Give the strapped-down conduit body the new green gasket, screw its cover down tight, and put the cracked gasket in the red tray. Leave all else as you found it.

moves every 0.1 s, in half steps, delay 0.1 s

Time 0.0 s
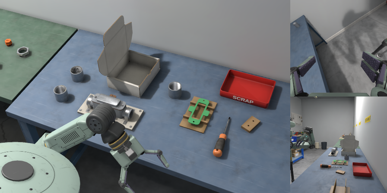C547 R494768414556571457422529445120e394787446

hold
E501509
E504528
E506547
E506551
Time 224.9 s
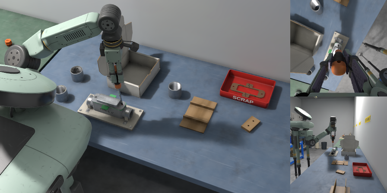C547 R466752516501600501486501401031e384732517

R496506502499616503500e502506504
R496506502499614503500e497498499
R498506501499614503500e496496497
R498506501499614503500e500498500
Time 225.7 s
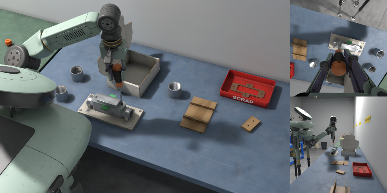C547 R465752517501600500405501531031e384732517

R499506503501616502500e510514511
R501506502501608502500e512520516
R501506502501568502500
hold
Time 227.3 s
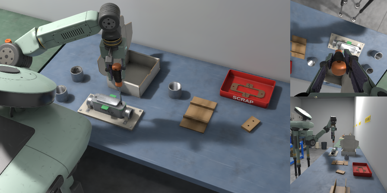C547 R465752517500600500400500492031e381723510

R501500497500388500500e499498498
R502500499500390500500e504502503
R502500499500388500500e504504505
R502500499498386501500e502498499
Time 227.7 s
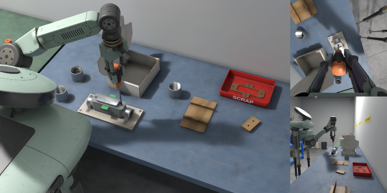C547 R465752516500600500432500427031e381723510

R502498499500386500500e504502503
R502498499500386500500e502502504
R501500502500384500500e502498499
R501500502498386501500e500494496
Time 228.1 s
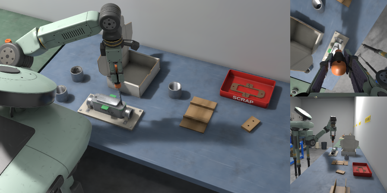C547 R466751516500600500513500401031e381723510

R503500501500388500500e503500501
R501500502501386502500e502502504
R501500502500388500500e501500502
R501500502500386500500e499498498
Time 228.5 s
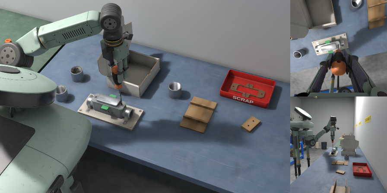C547 R466751517500600500584500445031e382723510

R500500500500386500500e500500500
R499500503500388500500e502504504
R499500503498392501500e503508507
R500504500498436501500e504510509
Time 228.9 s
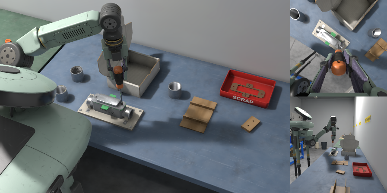C547 R466752517500600500596500528031e381723510

R500508500500486500500
R499508498500544500500
R501506497500590500500e514540533
R502506499498612501500e517538532
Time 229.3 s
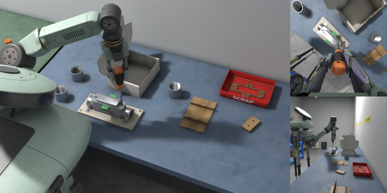C547 R466752517500600501599500512031e383728515

R499506498498614501500e509524518
R499506498498616501500e502514508
R499506498498618501500e500508504
R497506499498616501500e499504503
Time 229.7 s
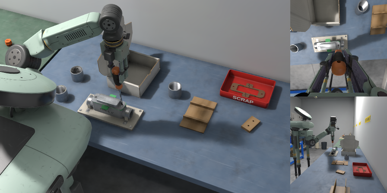C547 R466752516500600501581500441031e385731517

R497506499498616501500e497502499
R497506499498616501500e497502499
R497506499498614501500e498502501
R497506499499616503500e499504503
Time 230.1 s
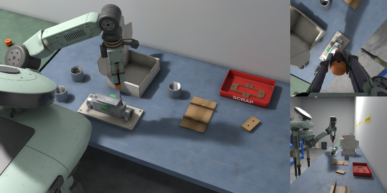C547 R466752516501600501507500400031e384732517

R497506499499614503500e502506504
R498506501499616503500e496498497
R496506502499614503500e496496497
R496506502499618503500e498502501
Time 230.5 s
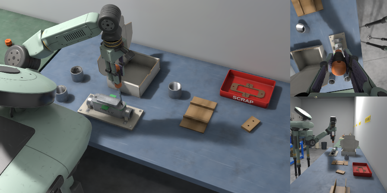C547 R465752516501600500429501429031e384732517

R497506504499618503500e501504502
R499506503499616503500e501502502
R499506503501618502500e500500500
R499506503501616502500e500498500
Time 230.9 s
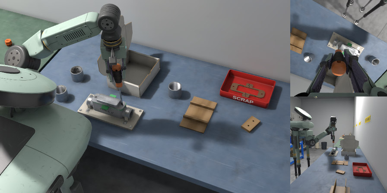C547 R465752517501600500402501519031e384732518

R499506503501616502500e500500500
R501506502501614502500e503500501
R501506502501608502500e505508506
R501506502501570502500
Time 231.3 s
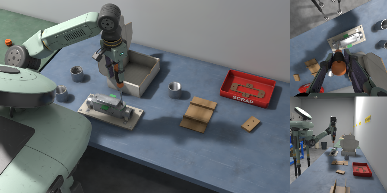C547 R465752517501600500441500581031e384732518

hold
hold
hold
R498500501
R498496501500494500500
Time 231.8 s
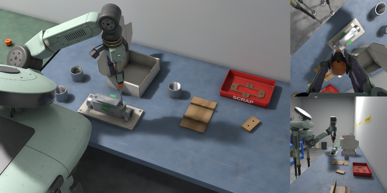C547 R465752517500600500458500591031e385734519

R498494501501454502500e485466474
R499496498501410502500
R499498498501390502500
R499500498500386500500e485460465
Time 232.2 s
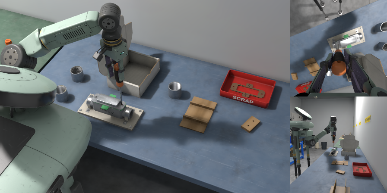C547 R465752517500600500422500563031e382728514

R499500498500386500500e493490490
R499500498500388500500e501502502
R501500497500390500500e501500502
R501500497500386500500e500498500
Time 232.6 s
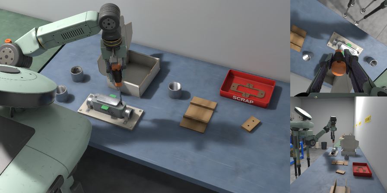C547 R465752517500600500402500482031e381723510

R502500499498388501500e502498499
R502500499498388501500e504504503
R502500499500388500500e502504504
R502500499500386500500e501500502
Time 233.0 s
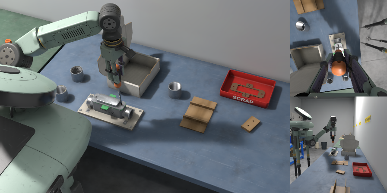C547 R465752516500600500450500413031e381723510

R502500499500386500500e503504505
R502500499500384500500e502504504
R501500502500386500500e502498499
R501498502498386501500e500494496
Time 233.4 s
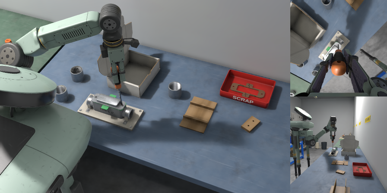C547 R466752516500600500533500406031e381723511

R501498502498386501500e504502503
R501500502500384500500e502504504
R501500502501384502500e500498500
R501500502501386502500e500494496
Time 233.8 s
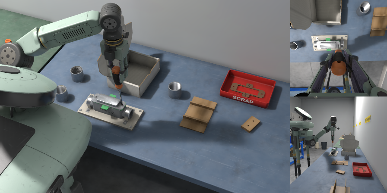C547 R466752517500600500593500465031e382723511

R501500502500386500500e498498496
R499500503500394500500e499506503
R498504501500434500500e500510509
R500510500500484500500
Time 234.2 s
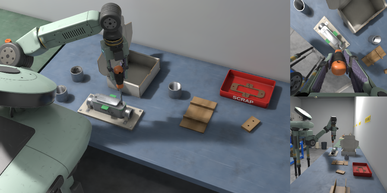C547 R466752517500600500591500542031e382723510

R502508499500544500500
R501506497500592500500e513538532
R499506498498612501500
R499506498498616501500e512534525
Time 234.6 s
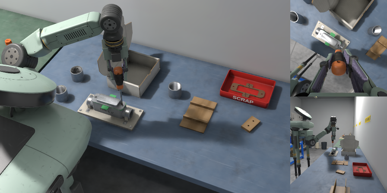C547 R466752517500600501600500502031e383728515

R499506498498616501500e503512507
R499506498498616501500e498504501
R497506499498616501500e497502499
R497506499498616501500e496502500
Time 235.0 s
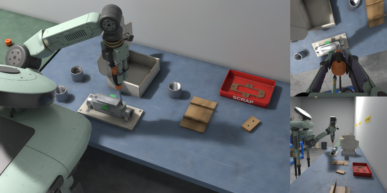C547 R466752516500600501566500425031e385732518

R497506499498616501500e499504503
R497506499498616501500e502506504
R497506499499618503500e502506504
R497506499499614503500e497498499
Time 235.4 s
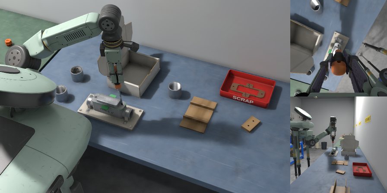C547 R466752516501600501476501403031e384733518

R498506501499616503500e496496497
R496506502499618503500e497500499
R496506502499616503500e500502500
R498506501499618503500e500500500
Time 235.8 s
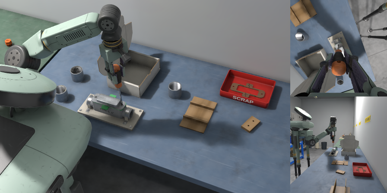C547 R465752516501600500415501447031e384732518

R499506503501614502500e500500500
R499506503501616502500e500500500
R499506503499618503500e501502502
R499506503501616502500e504504503
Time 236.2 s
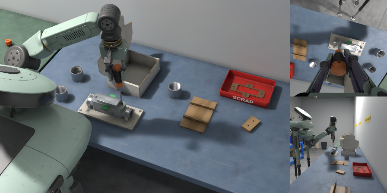C547 R465752517501600500409501541031e384732518

R501506502501614502500e506510508
R501506502501610502500e511518514
R501506502501568502500
R499506503500528500500
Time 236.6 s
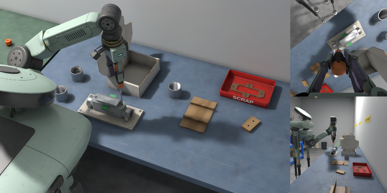C547 R465752517500600500456500590031e386735520

hold
R500506500501504502500
hold
R500500500e497492495
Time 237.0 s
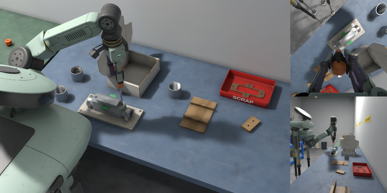C547 R465752517501600500458500591031e386736520

R500496500501496502500e496484491
R498494501501458502500e487466477
R497496499501416502500
R498498496500398500500e476440450
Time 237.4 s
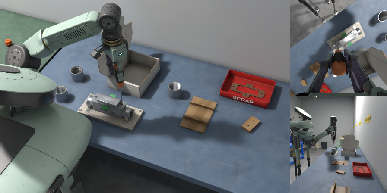C547 R465752517500600500431500572031e383729515

R499500498500396500500e483456459
R499500498500396500500e495484485
R500500500500394500500e497492495
R500500500500394500500e502496499
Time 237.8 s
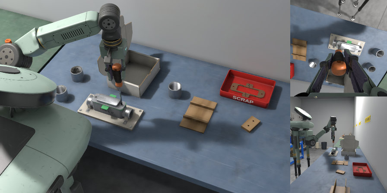C547 R465752517500600500400500501031e380723510

R501500497500398500500e501502502
R501506497500440500500
R500510500
R498508501498498501500
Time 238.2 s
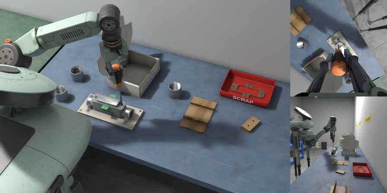C547 R465752516501600501411501455031e380723510

hold
R500508500499500503500
hold
R498508501499508503500
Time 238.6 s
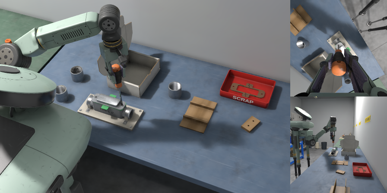C547 R465752516501600501411501454031e380723510

R499508503498550501500
R497508504498594501500
R499508503499616503500e523554544
R499508503499614503500e516536528
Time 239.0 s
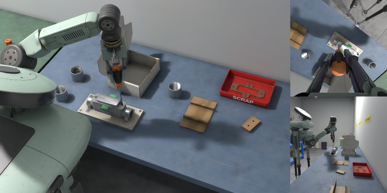C547 R465752517501600500400501498031e382729515

R498508501501572502500e508522516
Re504512509
R498508501499512503500
R500508500499508503500
